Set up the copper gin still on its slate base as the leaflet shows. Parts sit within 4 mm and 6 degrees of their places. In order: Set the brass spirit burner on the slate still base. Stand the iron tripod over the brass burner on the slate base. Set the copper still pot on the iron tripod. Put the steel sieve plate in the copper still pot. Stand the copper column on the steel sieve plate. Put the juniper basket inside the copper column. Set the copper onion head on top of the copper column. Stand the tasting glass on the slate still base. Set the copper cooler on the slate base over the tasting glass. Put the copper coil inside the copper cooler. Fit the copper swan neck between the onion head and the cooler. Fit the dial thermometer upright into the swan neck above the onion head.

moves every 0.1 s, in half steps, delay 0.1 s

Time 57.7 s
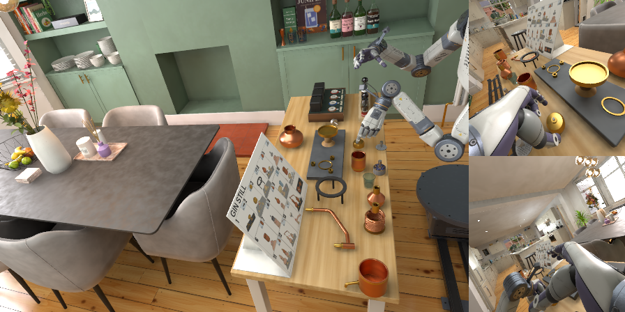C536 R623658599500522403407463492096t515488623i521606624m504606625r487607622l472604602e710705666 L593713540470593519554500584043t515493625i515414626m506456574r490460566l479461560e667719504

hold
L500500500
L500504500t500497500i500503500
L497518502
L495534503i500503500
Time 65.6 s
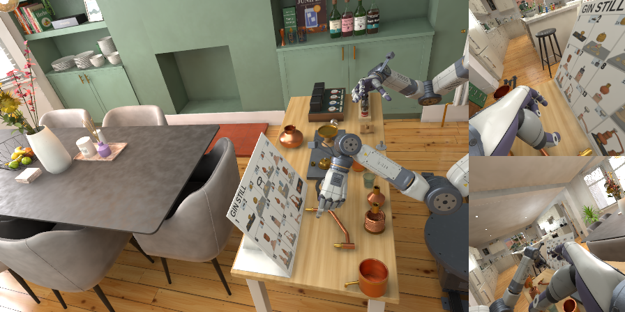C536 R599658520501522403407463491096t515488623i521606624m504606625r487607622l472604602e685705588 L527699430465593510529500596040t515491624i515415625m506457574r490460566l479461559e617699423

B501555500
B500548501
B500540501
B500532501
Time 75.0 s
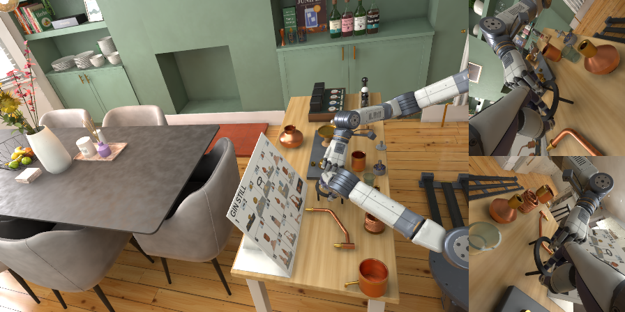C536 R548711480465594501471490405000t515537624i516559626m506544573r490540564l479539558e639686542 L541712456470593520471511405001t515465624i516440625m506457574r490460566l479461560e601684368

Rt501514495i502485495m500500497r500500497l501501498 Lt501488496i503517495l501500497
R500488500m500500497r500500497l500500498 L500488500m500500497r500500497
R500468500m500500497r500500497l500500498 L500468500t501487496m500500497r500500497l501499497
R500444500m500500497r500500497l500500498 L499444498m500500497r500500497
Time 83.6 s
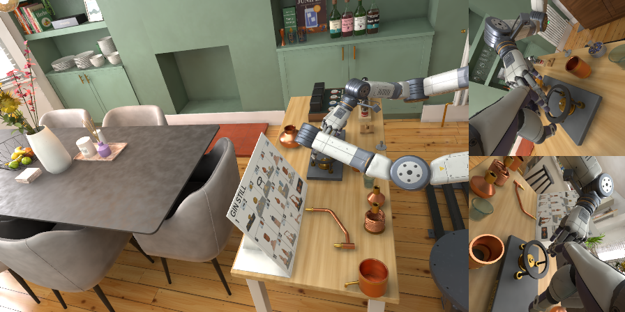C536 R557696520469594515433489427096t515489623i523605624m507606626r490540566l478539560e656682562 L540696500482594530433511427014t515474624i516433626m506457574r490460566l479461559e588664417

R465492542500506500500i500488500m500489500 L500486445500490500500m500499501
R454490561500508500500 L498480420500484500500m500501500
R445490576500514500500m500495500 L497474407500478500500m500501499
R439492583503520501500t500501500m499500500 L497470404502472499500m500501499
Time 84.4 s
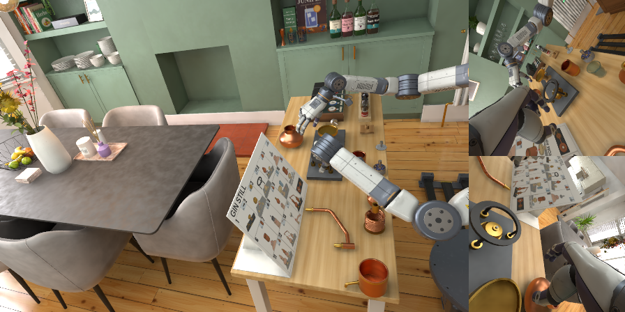C536 R537694547472593522419489442071t515504625i523589625m506590626r490540566l478539560e647675559 L539686467475594524458512410014t515474624i516433626m506456574r490460566l479461559e589672382

R444508575503518501500 L498468391502470499500
R446510571501512502500 L496468391502472499500
R455510560501508502500t500500499 L498468391501472497500
R466508546501508502500 L500468393501470497500
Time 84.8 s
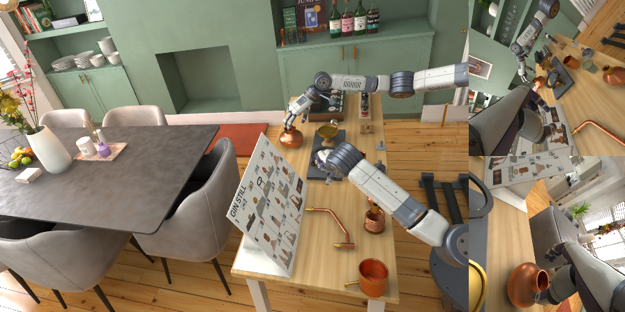C536 R526696563475593525413489451071t515504625i523589625m507590626r490540566l478539560e638668554 L538679444471594520478513403014t515474624i516433626m506456574r490460566l479461559e594672362

R480506528 L498468394500470500500
R490502514 L497468392500470500500
R497500502503500501500 L497474400502472499500
L500488412501478497500
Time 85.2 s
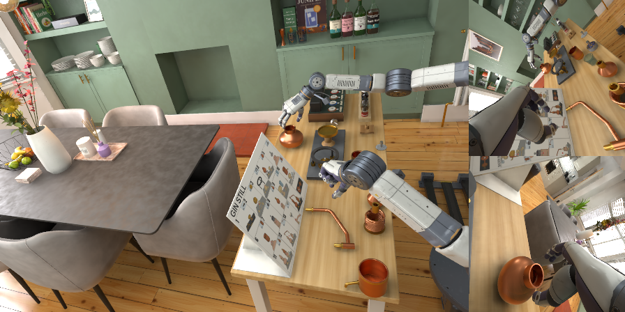C536 R522697568475593526412489454071t515504624i523589625m507590626r490540566l478539560e633663550 L538673422468594514499514401014t515474624i516433626m506456574r490460566l479461559e602668345

L499500429499484498500
L497508444500488500500
L499510465
L501506483500498500500
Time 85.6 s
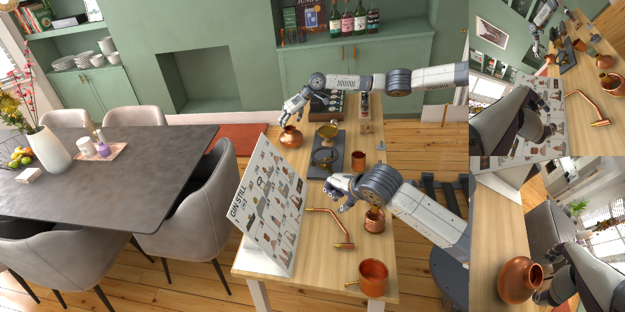C536 R522697567475593527412489454071t515504624i523589625m507590626r490540566l478539560e633663550 L537673408467594511510515402014t515474624i516433626m506456574r490460566l479461559e610666335

hold
hold
hold
R499518503t500504500i500499500m500499499
R496536505t500509500i500497500m500497499r500500499l501500499
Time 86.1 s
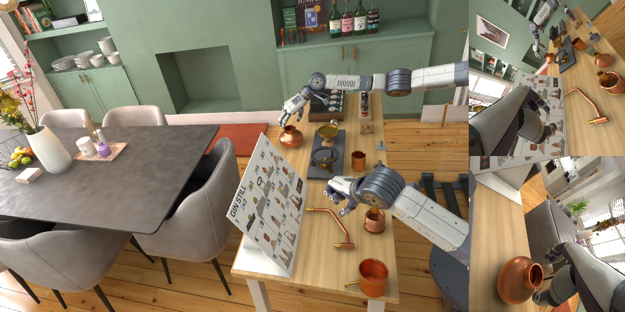C536 R522697567475593527412489454071t515504624i523589625m507590626r490540566l478539560e633663550 L537673406467594510511515402014t515474624i516433626m506456574r490460566l479461559e612666334

R494546506t500503500i500499500m500499500r500501500l501500500
R494540506t500508500i500495500m500495500r500500499l500500499
R497524502t500498500i501498500m500497500r500500501l500500501
R500508500m500498500
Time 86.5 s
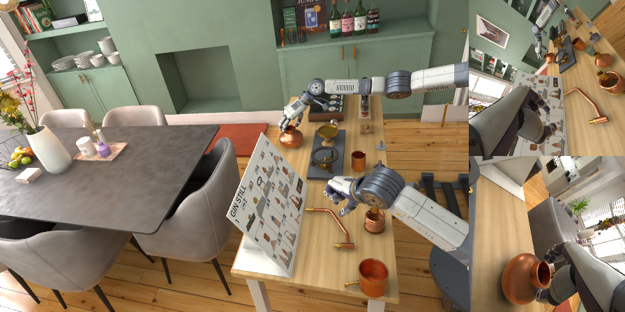C536 R521704569475593527412490454062t515510624i523587625m506587625r490540566l479539559e632664548 L537673407467594510511515402014t515474624i516433626m506456574r490460566l479461559e612666334

hold
hold
Rt500506500i500495500m500495500
Rt500506500
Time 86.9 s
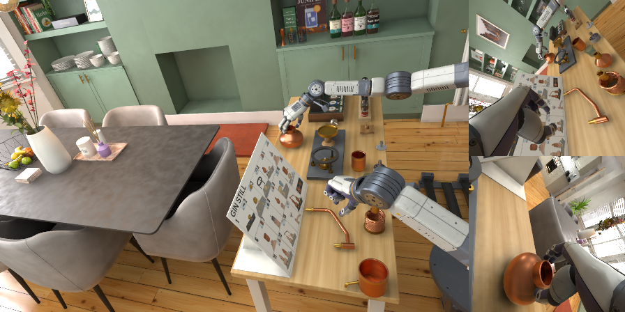C536 R521705569475593527412489454062t515508624i524585625m506585625r490540567l479539560e632664547 L537673406467594510511515402014t515474624i516433626m506456574r490460566l479461559e612666334

Ri500495500m500495500
Rt500504500i500495500m500495500
Rt500504500i500495500m500501500
Rt500505500i499498500m500498500r500500499l500500499
Rt501519497i499492499m500491498r500500497l500500498
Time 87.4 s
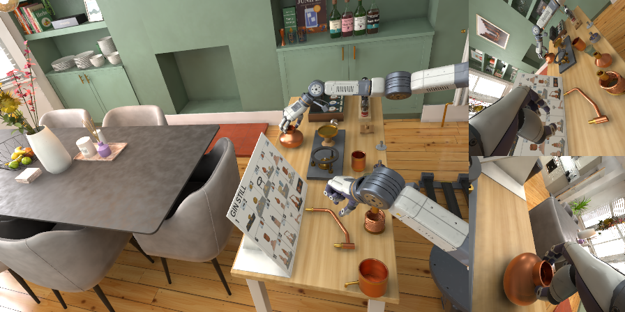C536 R521705569475593527412489454051t515514624i524579626m506580625r490540567l479539560e632664547 L537673406467594510511515402014t515474624i516433626m506456574r490460566l479461559e612666334

Rt503531492i498485497m499484496l501500497
R500498500t503535490i498482496m499483495r500500497
R503480493t503535490i498480496m499481495r500500497l501501497
R506458487501498502500m500481495r500500497
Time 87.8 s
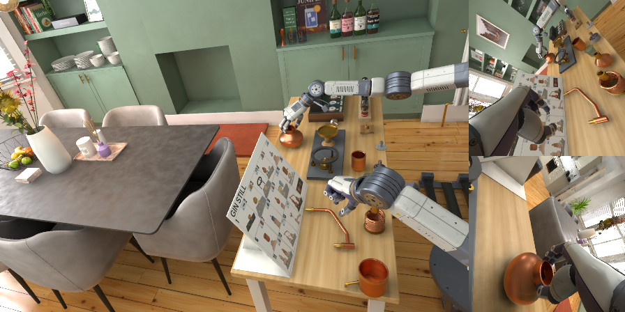C536 R521705569475593527412490454047t515517624i524578625m506580625r490540563l479539557e632664547 L537673406467594510511515402014t515474624i516433626m506456574r490460566l479461559e612666334

R514434467501494502500r500500497l500500498
R526420448500492500500t503536489m500483495r500500497l500500498
R535420432498492501500e527504535
R537428426500492500500i498482496r500501497l500501498e526502529
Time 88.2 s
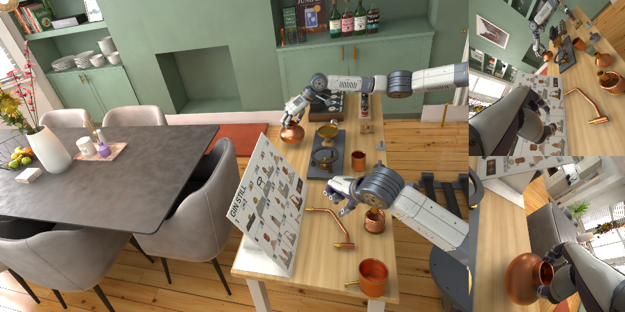C536 R524694562474593526414489451047t515516624i524577625m506578625r490540560l479540554e635666552 L537673407467594510511515402014t515474624i516433626m506456574r490460566l479461559e612666334

R543444415500490500500e522506524
R544456407499488498500
R547472403499486498500t502536489r499501499l500501499
R547480400498486501500
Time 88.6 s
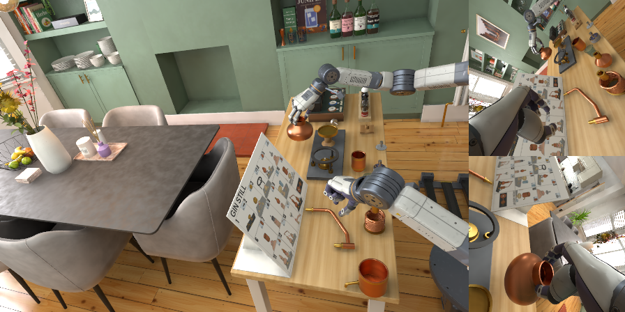C536 R532683546472593525417490445047t515516624i524577625m506578625r490541557l479541552e641667557 L537673407467594510511515402014t515474624i516433626m506456574r490460566l479461559e612666334

R548488402498486501500
R547490400499486498500r500502499l500501499
R545496404499488498500
R542500411500488500500 L500500500
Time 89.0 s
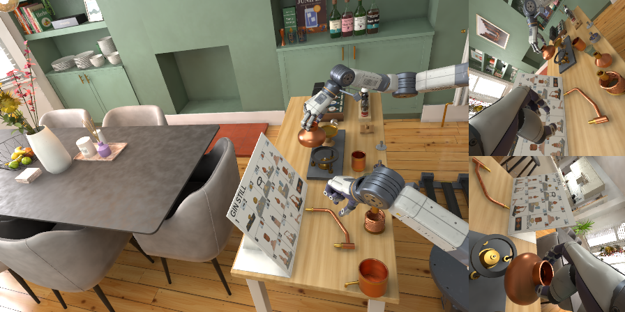C536 R542680525469593522423489437047t515516624i524577625m506578625r490542556l478542551e643671557 L537673407467594510511515402014t515474624i516433626m506456574r490460566l479461559e612666334

R533508433500492500500
R522512457
R510510479499498498500
hold
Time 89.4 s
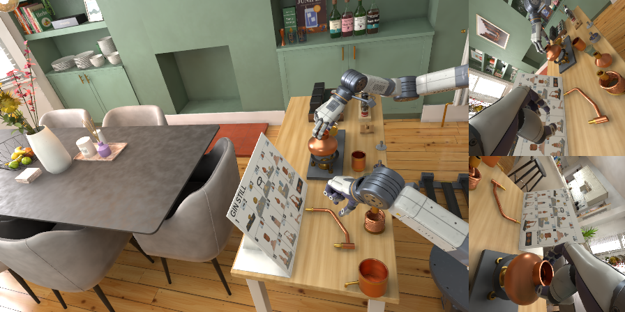C536 R549681511468593520426489433047t515516624i524577625m506578625r490543556l478542551e643675556 L537673407467594510511515402014t515474624i516433626m506456574r490460566l479461559e612666334

hold
R502496499
R502498499
R502506499499500498500
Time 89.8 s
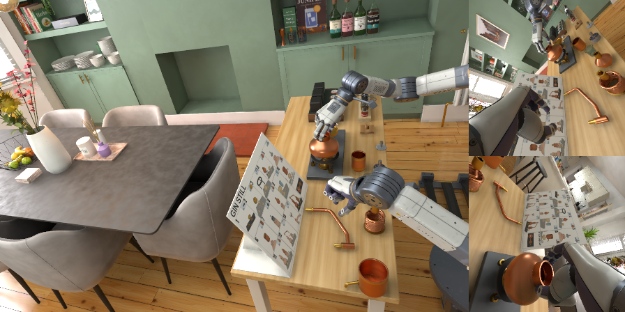C536 R549682510469593520427490433047t515516624i524577625m506578625r490543556l478542551e643675555 L537673407467594510511515402014t515474624i516433626m506456574r490460566l479461559e612666334

R501516497499500496500
R501520497
R500518500
hold
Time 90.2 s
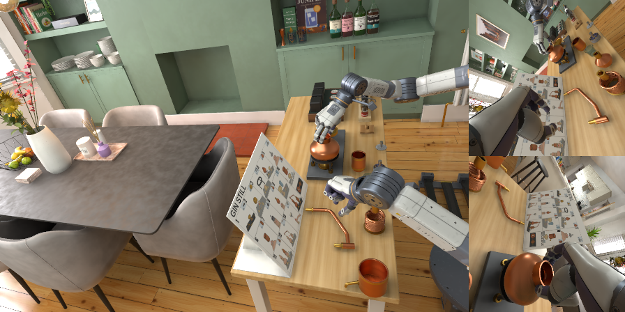C536 R549685509471594519427491433047t515516624i524577625m506578625r490543556l478542551e643676555 L537673407467594510511515402014t515474624i516433626m506456574r490460566l479461559e612666334

R500502500
hold
hold
Rt501519497i499491499m500491499
Rt501500500i500499500m500499500
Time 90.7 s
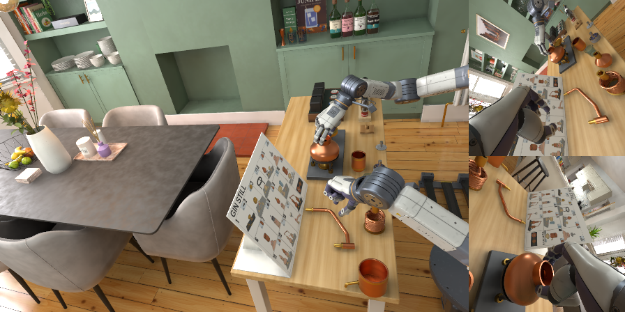C536 R549686509471594519427491433047t515516624i524577625m506579625r490543556l478542551e644677555 L537673407467594510511515402014t515474624i516433626m506456574r490460566l479461559e612666334

Rt500498500i500502500m500502500
R502494499t500497500i500504500m500504500
R503480498t500490500i500510500m500510500r500499502l500499501
R505462497t500489500i500510500m500510500r500500504l501498505
R507454496t500494500i500505500m500504500r500499505l500499503
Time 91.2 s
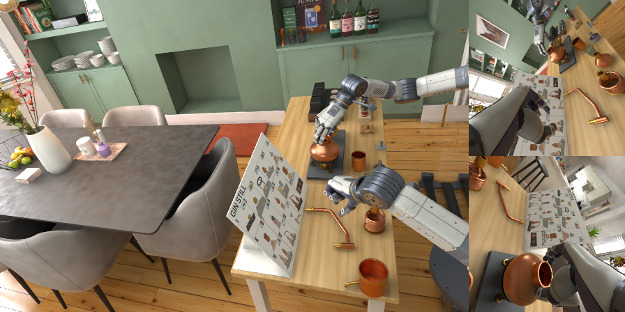C536 R549685509470594519427491433058t515510625i524583626m506584626r490543556l478542551e643676555 L537673407467594510511515402014t515474624i516433626m506456574r490460566l479461559e612666334

R508458495t500500499r500499503l501498505
R505476497t500502500r500497504l500500503
R502490499r500499504l500500502
Rr500499503l500500502
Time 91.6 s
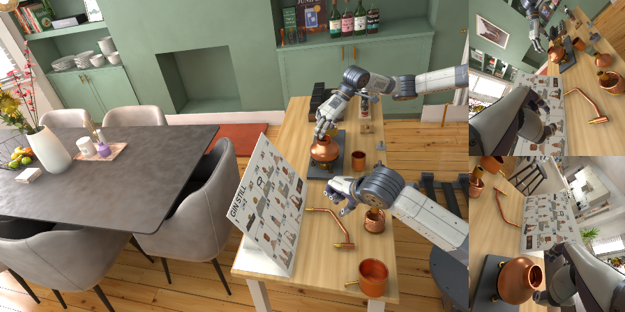C536 R551677508470594519427491433068t515505624i524588626m506588626r490541562l478540557e641672555 L537673407467594510511515402014t515474624i516433626m506456574r490460566l479461559e612666334

Rr500500502
R504500502t500505500i499495500m500494500r500500502l501499502
R520496509502498499500t500511500i499488500m500488500
R539496515501496497500t500511500i500488500m500488500
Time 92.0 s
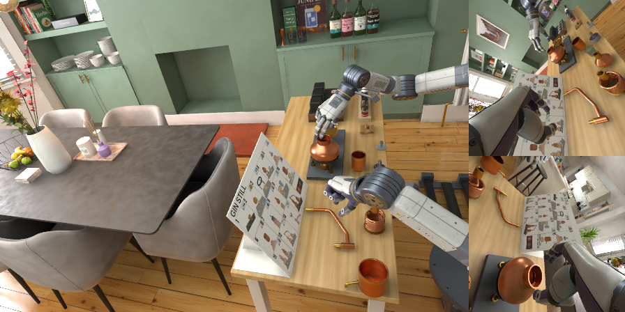C536 R551676509471594519427491433061t515508625i524585626m506585626r490540566l479539559e641672555 L537673407467594510511515402014t515474624i516433626m506456574r490460566l479461559e612666334

R563508523501494497500t500510500i500488500m500487500
R582526530499490496500t500510500i500495500m500494500
R591544534501488494500t500508500i500494500m500494500
R591552534501488494500t500503500i500496500
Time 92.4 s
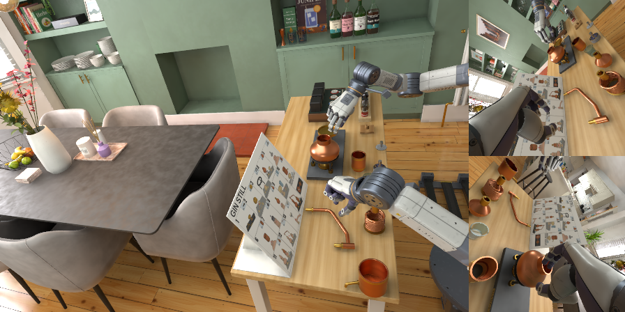C536 R565679514471594518430493429035t515522625i524572626m506571626r490540566l479539560e650675562 L537673407467594510511515402014t515474624i516433626m506456574r490460566l479461559e612666334

R590556532501488494500t500503499m500497499
R590556532501488494500t501512497i499493499m500493498r500500498l500500498
R590556532501488494500t500501500i500499500m501500500r500500499l500500501
R591558534500488493500r500500501l500500501
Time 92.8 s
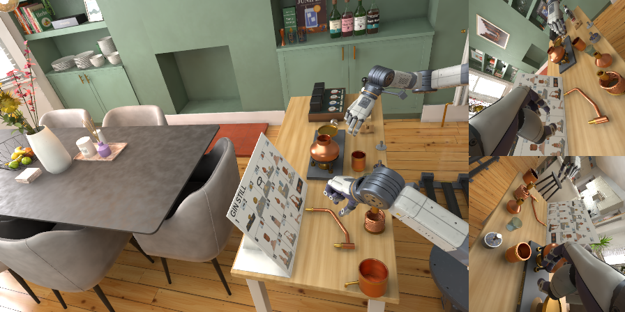C536 R584691520473595517437496423020t516530623i523565625m506565624r490540565l479539559e670679571 L537673407467594510511515402014t515474624i516433626m506456574r490460566l479461559e612666334

R588556533500488493500m500503501r500500501l500500501
R588558533501490494500
R585554531501490494500
R578548528501490494500
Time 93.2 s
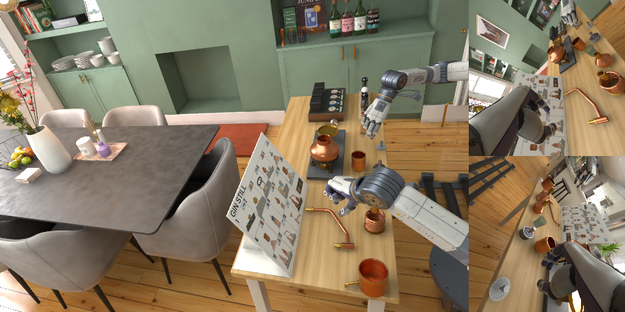C536 R603703527475596516443499418027t515526625i524567626m506568625r490540566l479539560e693676579 L537673407467594510511515402014t515474624i516433626m506456574r490460566l479461559e612666334

R560536523
R541526516501496497500
R520514509
hold
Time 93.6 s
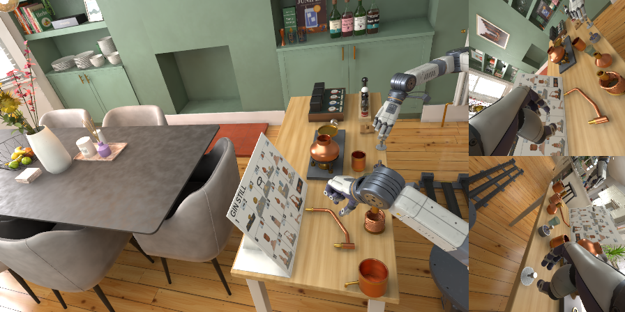C536 R614710531477596515447500415027t515526625i524567626m506568626r490540566l478539560e708666582 L537673407467594510511515402014t515474624i516433626m506456574r490460566l479461559e612666334

hold
R500500500
R500502500t500505500i500495500m500495500
R498518501t501510498i500495499m500496499r500500499l500500499
R497534502t500504500i500496500m500496500r499500500l501500500
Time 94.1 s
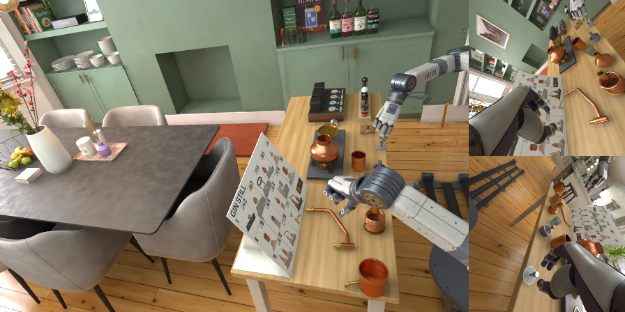C536 R614710531477596515447500415022t515528624i524565626m506565626r490540566l478539560e709665582 L537673407467594510511515402014t515474624i516433626m506456574r490460566l479461559e612666334

R497542502t501510497i499495498m500495498r500500499l501500499
R497538502t500497500i500501500m501500500r500500501l501500500
R497524502t499497501i500501501m500501501
Ri501502501
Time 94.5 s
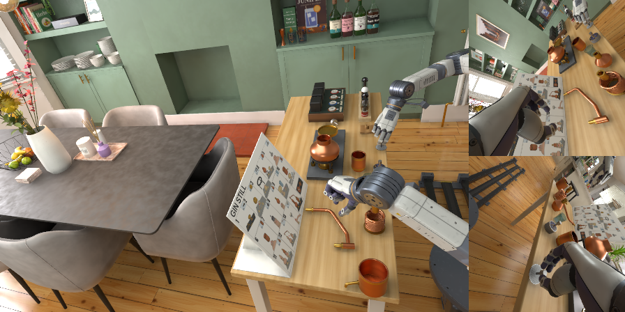C536 R613718532477596515447500415013t516534623i523562625m507562625r490540566l479539559e709668581 L537673407467594510511515402014t515474624i516433626m506456574r490460566l479461559e612666334

hold
hold
Rt500506500i500495500m500494499
hold
Rt500506500i500495500m500494500
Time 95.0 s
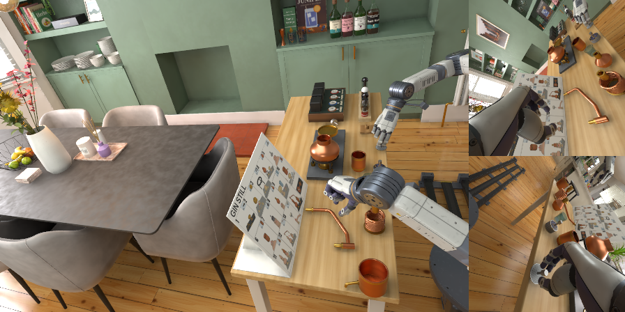C536 R613719532477596515447500415012t515533625i524560626m506560625r490540566l479539559e709669581 L537673407467594510511515402014t515474624i516433626m506456574r490460566l479461559e612666334

Rt500505500i500495500m500495500
Rt500500499i500494500m500501500
Rt500504499i499498500m500498499
Rt501510497i499498498m500495498r500500498l500500499
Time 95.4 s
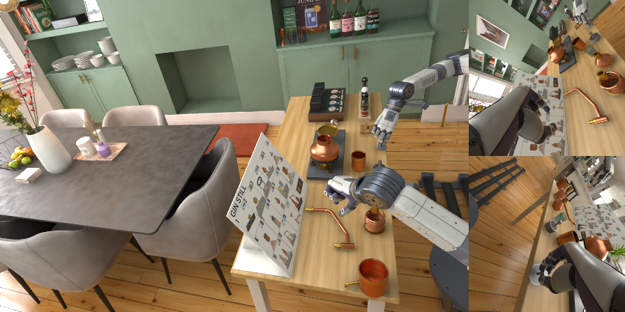C536 R613718532477596515447500415007t515535625i525555626m506558626r490540566l479539559e709669581 L537673407467594510511515402014t515474624i516433626m506456574r490460566l479461559e612666334

Rt502513496i499498498m500494497r500500497l500500497
R500496500i499496498r500500497
R497480499i499495498m499493497r500500497l501500497
R492458498t500510497r500500497
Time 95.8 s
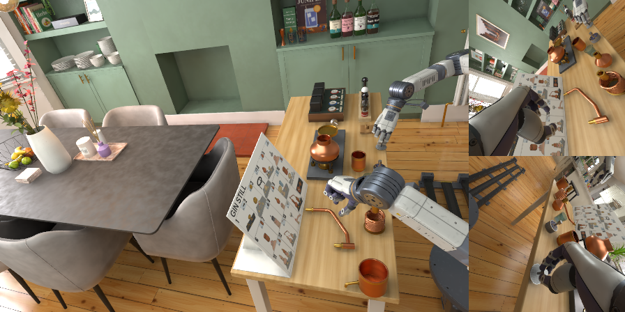C536 R613718532477596515447500415004t516538624i524556625m507558625r490540563l479539557e709669581 L537673407467594510511515402014t515474624i516433626m506456574r490460566l479461559e612666334

R480432494r500500497l501501498
R468414487r500500497l500500498
R461404485
R460402486t499510497i499496499r500501497l500500498
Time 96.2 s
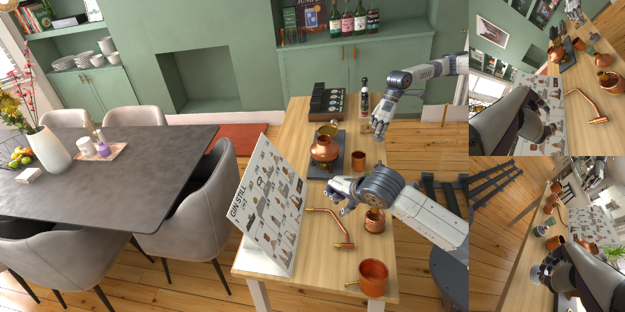C536 R609703530477596515447500415004t516537624i524555625m506557625r490540560l479540554e703669581 L537673407467594510511515402014t515474624i516433626m506456574r490460566l479461559e612666334

R458402487
R451404484
R439416480r499501499l500501499
R426428474
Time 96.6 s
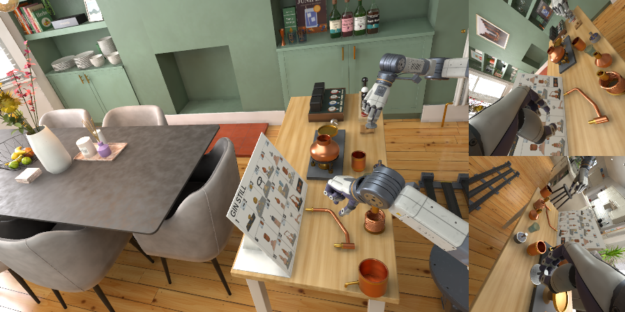C536 R599683527477596515447500415004t515537624i524555625m506557626r490541557l479540552e687671580 L537673407467594510511514402014t515474624i516433626m506456574r490460566l479461559e612666334

R414446470
R404464467r500501499l500501499
R399480466
R399490466t500512496i499495499m500493497r500502499
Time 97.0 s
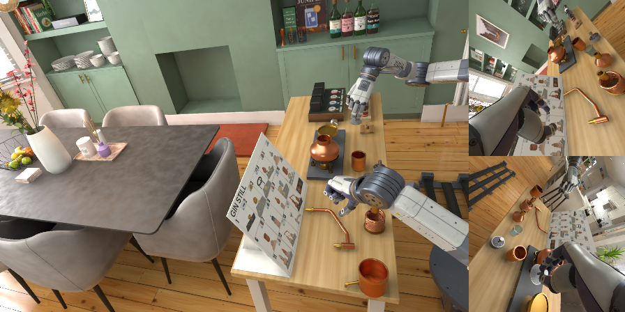C536 R581673521477596515447501415004t515537624i524555625m506557626r490542556l478541551e663670573 L537673407467594510511514402014t515474624i516433626m506456574r490460566l479461559e612666334

R404498467499500503500t500514495i498494498m500492496
R410502468
R415506472
R420510473t500514495
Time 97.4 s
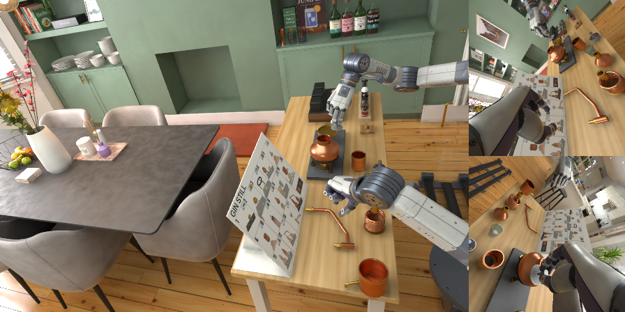C536 R562673514477596515447500415003t515538624i523555625m506557625r490543556l478542551e646667562 L537673407467594510511514402014t515474624i516433626m506456574r490460566l479461559e612666334

R436512479
R455508486
R475506495
Rt499510497i500497499m500494498
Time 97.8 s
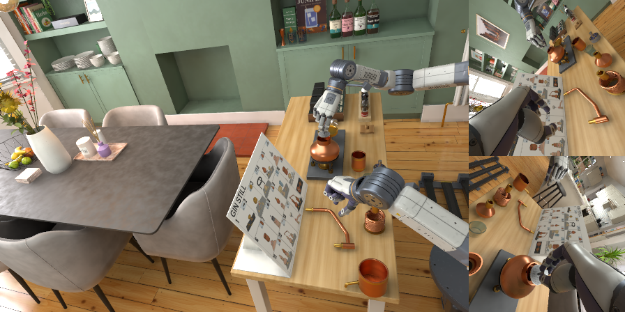C536 R549674510477596515447500415003t515538624i523555625m506557625r490543556l478542551e637665554 L537673407467594510511515402014t515474624i516433626m506456574r490460566l479461559e612666334

hold
Rm500493497
hold
R500502500496500498500
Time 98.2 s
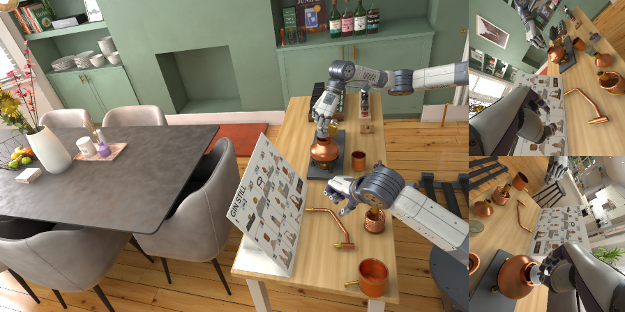C536 R549675510476596515447500415004t515537625i524555625m506557626r490543556l478542551e637665554 L537673407467594510511515402014t515474624i516433626m506456574r490460566l479461559e612666334

R500506500494500494500
R500510500494500494500
R500512500494500494500
R500516500
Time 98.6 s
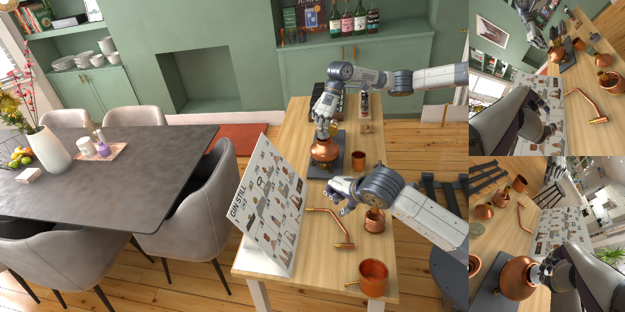C536 R549676510479597511447498415004t515537625i524555625m506557626r490543556l478542551e636666553 L537673407467594510511515402014t515474624i516433626m506456574r490460566l479461559e612666334

R500518500
R500518500
R500518500
R500518500
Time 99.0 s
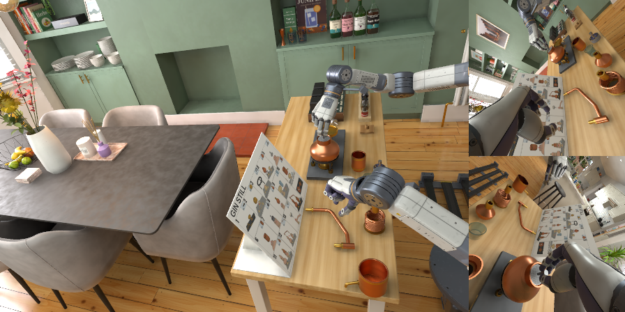C536 R549680510481598510447498415004t515537625i524555625m506557626r490543556l478542551e637667553 L537673407467594510511515402014t515474624i516433626m506456574r490460566l479461559e612666334

R500516500
R500510500
hold
hold
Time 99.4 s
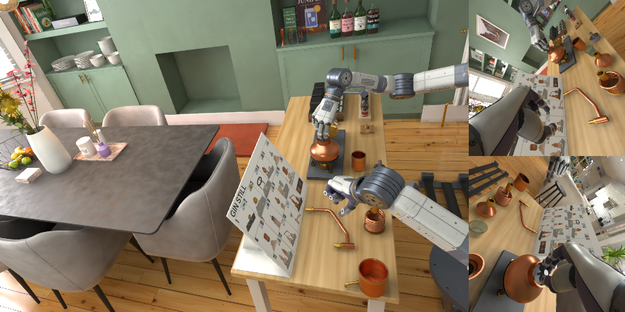C536 R549682510481598510447498415004t515537625i524555625m506557626r490543556l478542551e638669553 L537673407467594510511515402014t515474624i516433626m506456574r490460566l479461559e612666334

Rt500508498m500494498
Rt500503499i500499499m500498499
Rt500499500i500501500m500501500
Rt500497500i500504500m500503500
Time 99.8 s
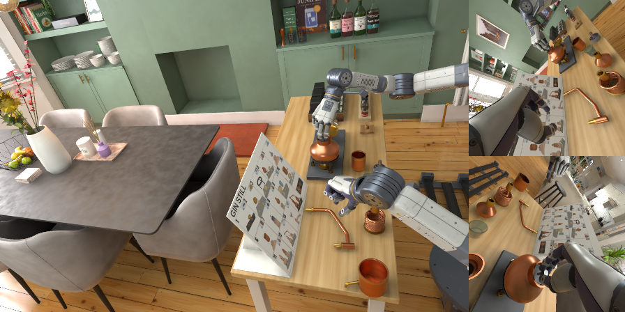C536 R549682510480598510447498415005t515536625i524555625m506558626r490543556l478542551e638669553 L537673407467594510511515402014t515474624i516433626m506456574r490460566l479461559e612666334

Rt500495500i500505500m500505500
R502496499t500492499i500509500m500508499r500498503l500499504
R503480498t500495499i500506500m500505499r500497504l500499503
R503462498m500502500r500499505l501498506e494476506
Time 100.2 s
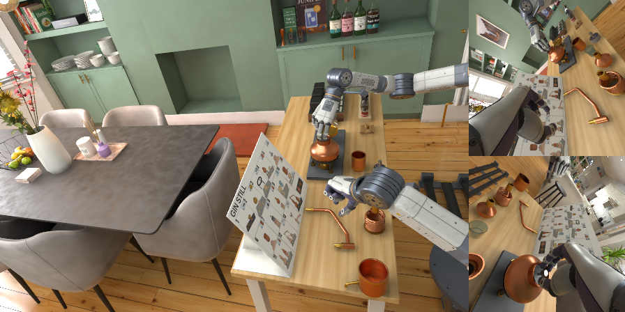C536 R549682510481598510447498415019t515530624i524563625m506565625r490542558l478541553e638669553 L537673407467594510511515402014t515474624i516433626m506456574r490460566l479461559e612666334

R503452498m500499500r500499503l501500503
R504456499l500500503
R503474498t500500501r500500502l500500502
R502492499r500500502
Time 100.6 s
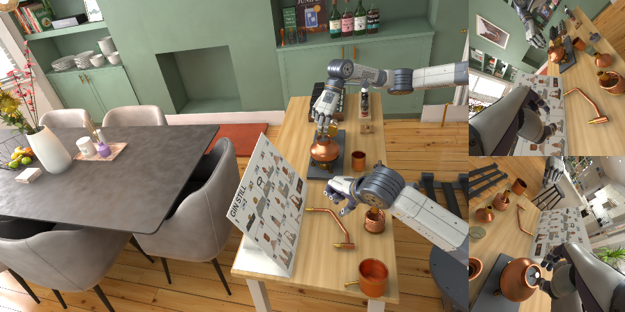C536 R550673509480598510447498415021t515529624i524564625m506565625r490540562l478540557e636664554 L537673407467594510511515402014t515474624i516433626m506456574r490460566l479461559e612666334

R500500500r500500502
Rr500500502l501500501
R503500501t500495500i499506500m500506500r500500502
R517496496500498500500t500483500i499518500m500518500r500500502
R533498493501496502500t500476500i500524500m500523500l500499501
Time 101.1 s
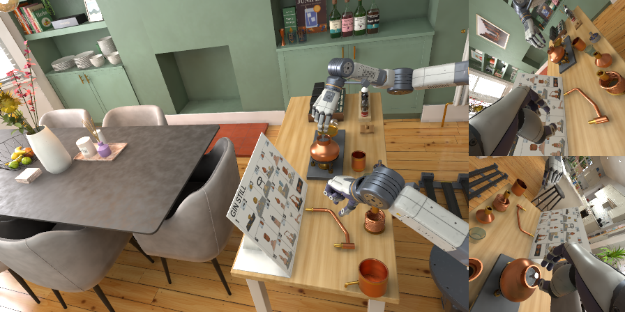C536 R551673509480598510447498415027t515526625i524568625m506568625r490540565l479540559e636664554 L537673407467594510511515402014t515474624i516433626m506456574r490460566l479461559e612666334

R548518490503490505500m500517500
R557544489504486507500i500508500
R563564487504484507500
R565570486504482507500
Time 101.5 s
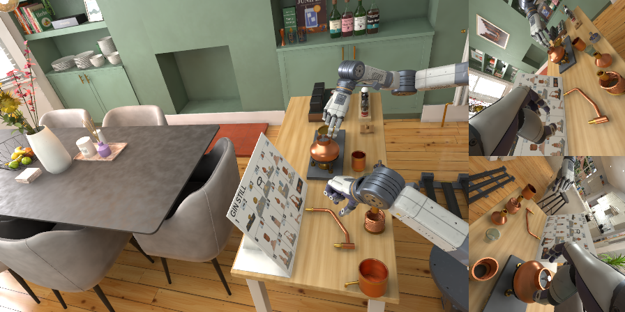C536 R561678507476596511453498412069t515505625i524589625m506589625r490540566l479539560e642668558 L537673407467594510511515402014t515474624i516433626m506456574r490460566l479461559e612666334

R568572487504482507500
R568572487503484508500
R563568487504484507500
R556560487504486507500
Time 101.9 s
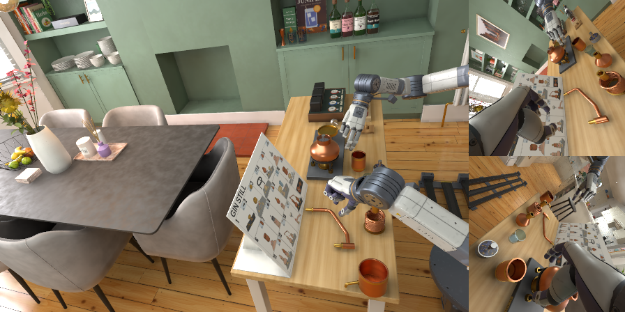C536 R574693504469595510464499407070t515504625i524589625m506589625r490540566l479539560e655679563 L537673407467594510511515402014t515474624i516433626m506456574r490460566l479461559e612666334

R541548490503490505500
R529534493501494502500
R513516498
R503506501
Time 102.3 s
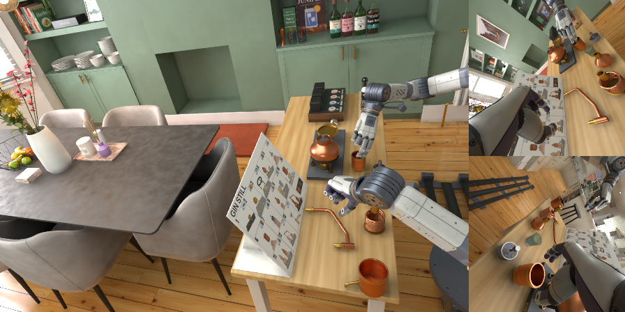C536 R582701502466593510471500404070t515504625i524589625m506589625r490540566l479539560e664684566 L537673407467594510511515402014t515474624i516433626m506456574r490460566l479461559e612666334

hold
hold
R497518499t500503500i500495500m500496500
R494536502
